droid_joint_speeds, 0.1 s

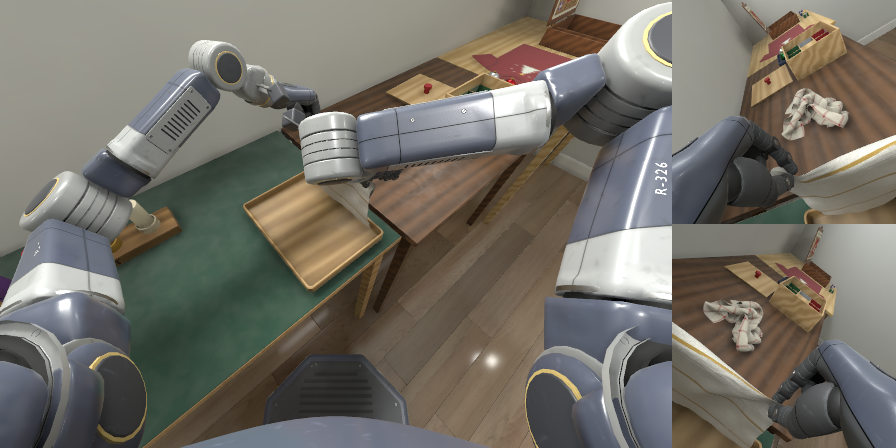R joints 12 112 -97 105 70 -107 131, 471 -68 192, 21 -5 -98, 73 -66 19, 0, tips 16 37 125, 17 50 125, 7 45 63, -10 43 56, -22 42 51. L joints 30 80 -65 72 83 -63 -5, 626 59 191, 6 -21 -98, -72 67 -18, 0, tips 13 -45 124, 22 -55 126, 6 -45 63, -10 -43 56, -22 -42 51. Torso joints 465. Base. Head 0 55. Camera 106 0 555, 57 0 -82, 0 -100 0

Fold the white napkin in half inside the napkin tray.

[0.00, 0.00, 0.00, 0.00, 0.00, 0.00, 0.00, 1.00, 0.000, 0.000, 0.000, 0.000, 0.000, 0.000, 0.000, 0.000, 0.000, 0.000, 0.000, 0.000, 0.000, 0.000, 0.000, 0.00, 0.00, 0.00, 0.00, 0.00, 0.00, 0.00, 1.00, 0.000, 0.000, 0.000, 0.000, 0.000, 0.000, 0.000, 0.000, 0.000, 0.000, 0.000, 0.000, 0.000, 0.000, 0.000, 0.000, 0.000, 0.000, 0.00, 0.00, 0.00]
